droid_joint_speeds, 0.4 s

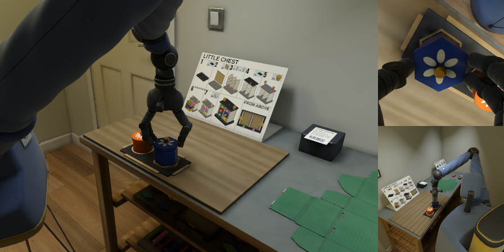R joints 137 27 -117 131 -60 28 44, 543 -65 100, 0 1 -100, -85 53 0, 69, tips 0 -48 177, 15 44 178, -15 44 178. Torso joints 429. Base. Camera 300 -876 545, 33 84 -42, 93 -36 2

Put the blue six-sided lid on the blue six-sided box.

[-0.04, -0.02, -0.04, 0.01, 0.04, -0.07, 0.01, 0.64, 0.000, 0.000, 0.000, 0.000, 0.000, 0.000, 0.000, 0.000, 0.000, 0.004, 0.000, 0.000, 0.000]
